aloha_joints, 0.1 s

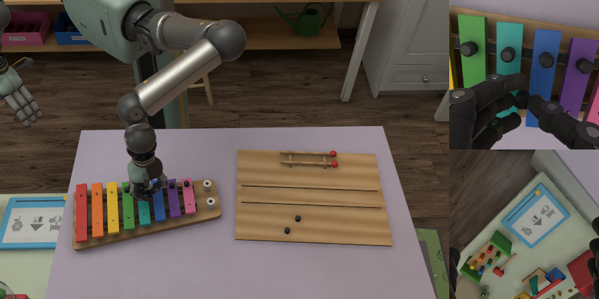R joints 131 3 -110 92 -71 41 88, 484 40 204, 0 0 -100, 0 100 0, 126, tips 0 -75 145, 23 74 147, 0 74 147, -23 74 147. L joints -8 118 0 112 -70 23 78, 412 499 105, 2 -2 -100, -76 65 -3, 11, tips 0 12 144, 23 -8 145, 0 -17 147, -23 -9 145. Torso joints 590. Base. Camera 845 1113 1210, -49 -38 -79, -63 78 1
[-0.132, 2.054, 0.005, 1.949, -1.220, 0.399, 1.353, 0.09, 0.000, 0.012, 0.144, 0.023, -0.008, 0.145, 0.000, -0.017, 0.147, -0.023, -0.009, 0.145, 2.290, 0.049, -1.921, 1.601, -1.239, 0.708, 1.544, 1.00, 0.000, -0.075, 0.145, 0.023, 0.074, 0.147, 0.000, 0.074, 0.147, -0.023, 0.074, 0.147, 0.590, 0.000, 0.000, 0.000]

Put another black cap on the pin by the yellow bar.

[-0.295, 2.120, 0.181, 1.995, -1.163, 0.405, 1.514, 0.00, 0.000, 0.007, 0.141, 0.023, -0.008, 0.145, 0.000, -0.006, 0.143, -0.023, -0.009, 0.144, 2.290, 0.050, -1.920, 1.602, -1.239, 0.708, 1.544, 1.00, 0.000, -0.075, 0.145, 0.023, 0.074, 0.147, 0.000, 0.074, 0.147, -0.023, 0.074, 0.147, 0.590, 0.000, 0.000, 0.000]
